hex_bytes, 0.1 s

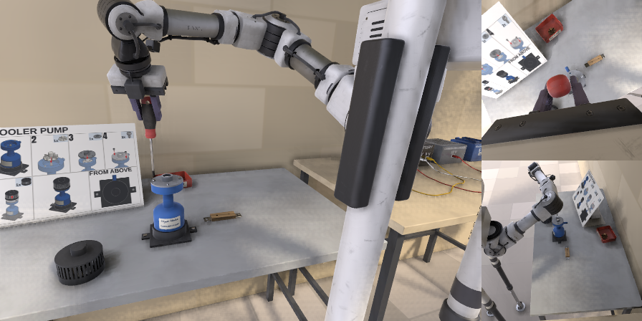R -221 96 645, 0 85 52, 100 0 1, 33. Base. Camera 441, 1 31 95, 100 -4 0

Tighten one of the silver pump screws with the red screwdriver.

7EF7FD827805813803FFF800800800
